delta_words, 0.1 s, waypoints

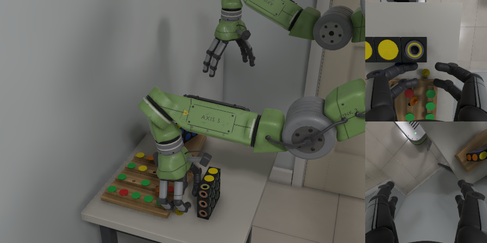R 132 552 1239, 0 100 0, -88 0 -48, 126, tips 18 -74 147, 18 74 147, -18 74 147, -18 -74 147. L -9 699 785, 19 98 -8, -39 0 -92, 30, tips 18 23 131, 18 -23 130, -18 -23 131, -18 23 130. Base. Camera 1518, -1 52 86, 100 2 0

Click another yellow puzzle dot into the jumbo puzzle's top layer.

R left 1 tipaway 0m500500500 L right 1 down 12 tipaway 0 close 1t500500500i500500500m500500500r500500500 B500500500
